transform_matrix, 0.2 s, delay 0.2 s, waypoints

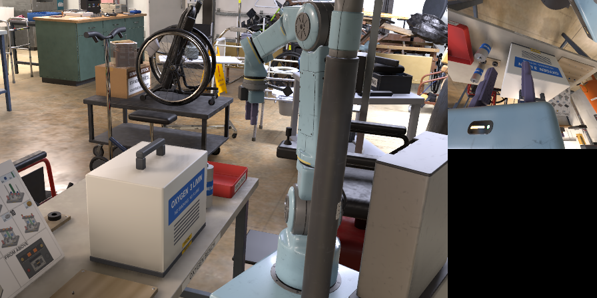R 352 -155 372, -1 1 -100, -79 61 1, 45. Base. Camera -420 925 735, 59 -74 -32, -77 -64 4
matrix: -0.613 -0.790 -0.010 0.352 -0.790 0.613 0.008 -0.155 0.000 0.013 -1.000 0.372; gripper: 0.045
base: 0.000 0.000 0.000

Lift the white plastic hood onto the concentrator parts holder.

matrix: -0.219 -0.976 -0.006 0.413 -0.976 0.219 0.009 -0.076 -0.008 0.008 -1.000 0.375
base: 0.000 0.001 0.000
